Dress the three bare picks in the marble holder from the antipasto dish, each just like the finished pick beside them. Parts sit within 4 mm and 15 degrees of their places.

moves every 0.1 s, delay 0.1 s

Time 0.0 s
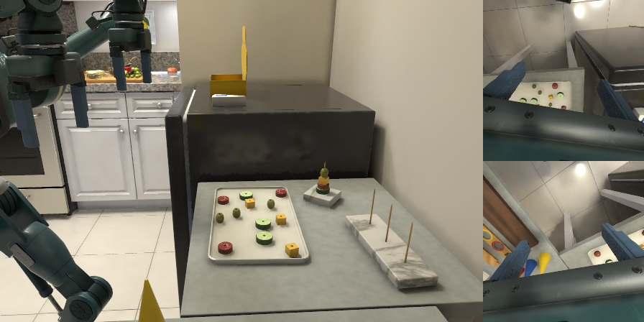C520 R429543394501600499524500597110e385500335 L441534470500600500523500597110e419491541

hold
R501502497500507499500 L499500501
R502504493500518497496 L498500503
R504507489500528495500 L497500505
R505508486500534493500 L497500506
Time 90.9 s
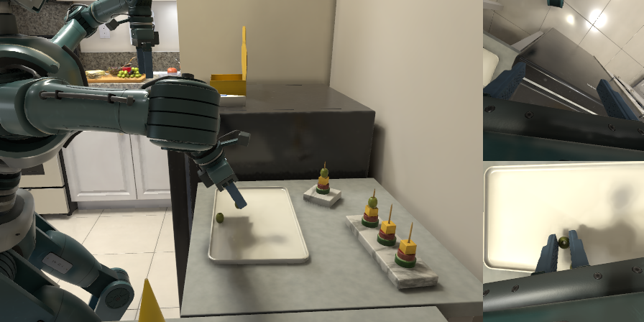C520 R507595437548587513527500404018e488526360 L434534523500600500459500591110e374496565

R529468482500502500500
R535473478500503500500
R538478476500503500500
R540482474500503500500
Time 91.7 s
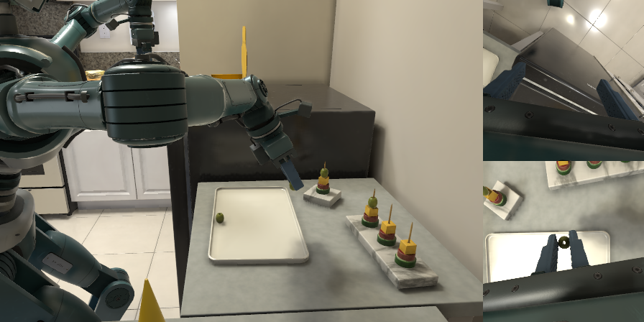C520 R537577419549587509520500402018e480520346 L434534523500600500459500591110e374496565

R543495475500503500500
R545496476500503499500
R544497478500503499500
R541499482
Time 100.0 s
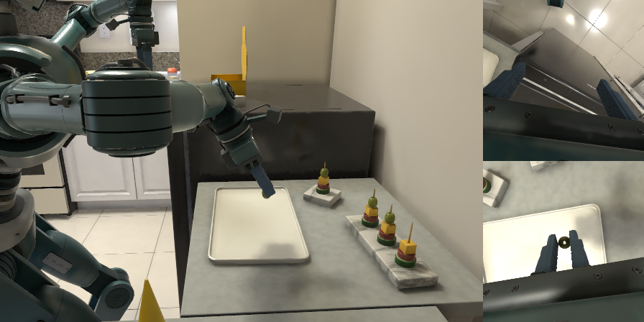C520 R523578414549587504508500400019e476521341 L434534523500600500459500591110e374496565

R544493470
R543493471
R543495472500499500500
R543496473500498500500
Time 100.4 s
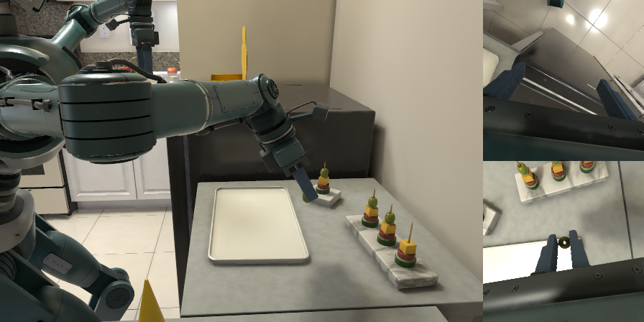C520 R541575402549587505510500401019e473521337 L434534523500600500459500591110e374496565

R545497474
R545498475500499499500
R542499480
R538500485e514497518
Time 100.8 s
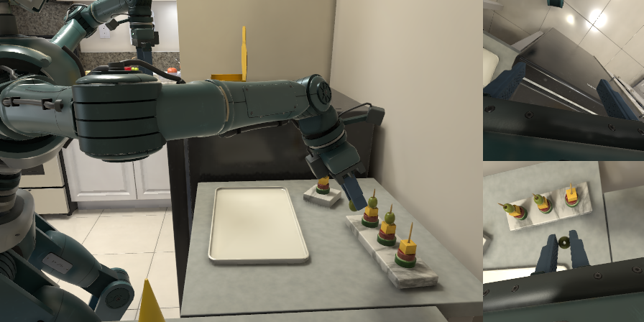C520 R560573391549587506512500401019e476522340 L434534523500600500459500591110e374496565

R530501492
R522500497
R511501500
hold
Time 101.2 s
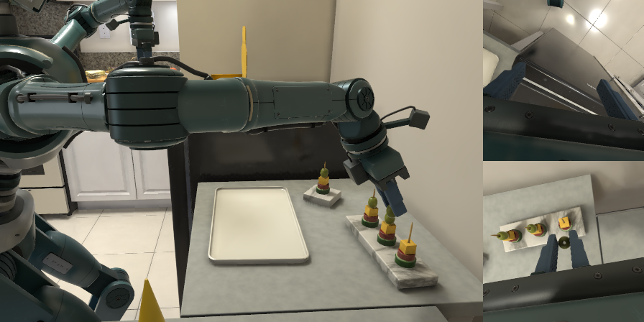C520 R573574387549587506512500401019e481521348 L434534523500600500459500591110e374496565

R500500500
hold
R501500500
R509500501
R517501503
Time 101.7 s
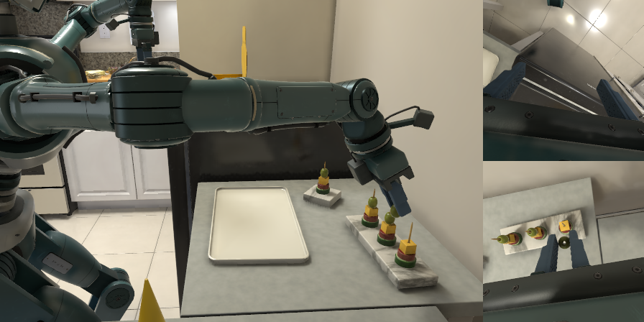C520 R575574387550587506512500401019e481521349 L434534523500600500459500591110e374496565

R519502503500499500500
R516503503
R510503501
R505504500
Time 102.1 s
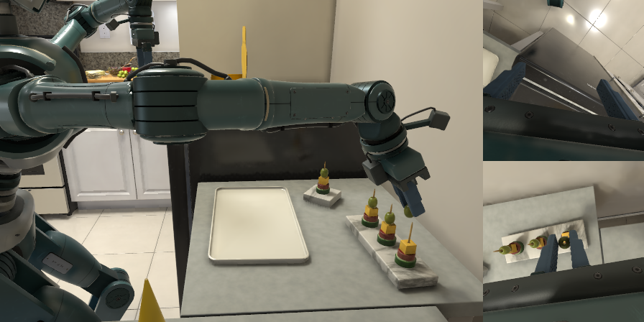C520 R582574388549587507513500401019e486522356 L434534523500600500459500591110e374496565

R502507499
R501510500
R500514500
R500519500
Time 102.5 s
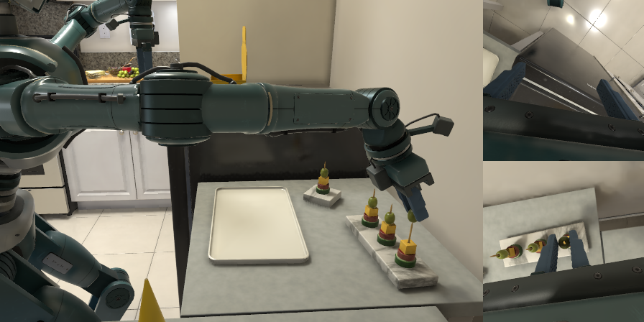C520 R583577388549587507513500401019e486524357 L434534523500600500459500591110e374496565

R500521500
R500519500
R500513500
R500509500500500500513
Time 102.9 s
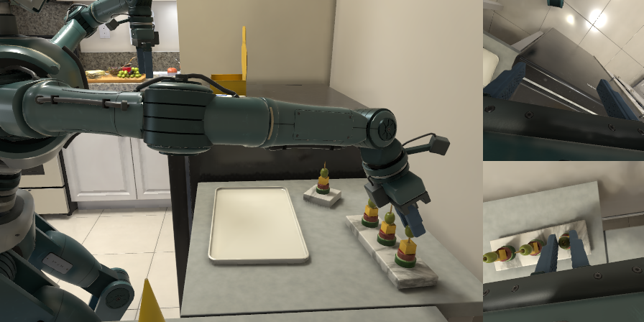C520 R583585388549587507513500401019e487527358 L434534523500600500459500591110e374496565

hold
hold
hold
hold
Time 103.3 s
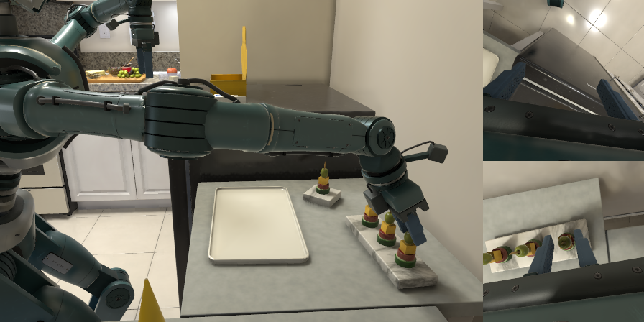C520 R583587388549587507513500401032e487528358 L434534523500600500459500591110e374496565

hold
R492497499
R483492498500500500506
R474487496
R468482496500500500538
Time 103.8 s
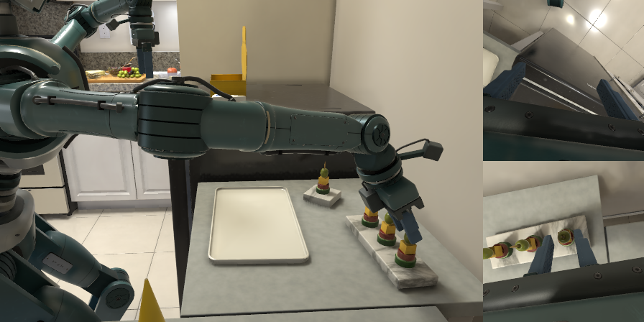C520 R580586388549587507513500401032e485527354 L434534523500600500459500591110e374496565

R462477496
R460473496e475491469
R463472495e477493474
R469473496e479495479
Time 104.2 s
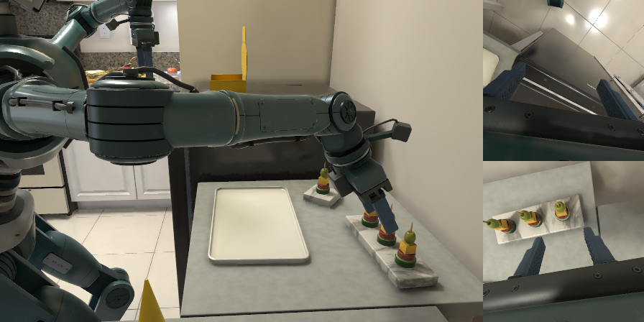C520 R564577386550586507513500401065e476523340 L434534523500600500459500591110e374496565

R477477497
R484483498
R492491499
R497497500
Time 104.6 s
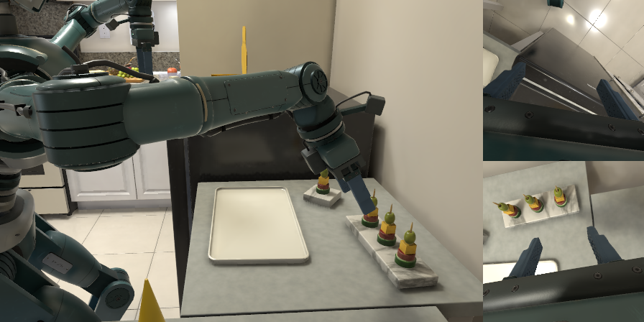C520 R554567384550586507513500401070e469521333 L434534523500600500459500591110e374496565

hold
hold
hold
hold
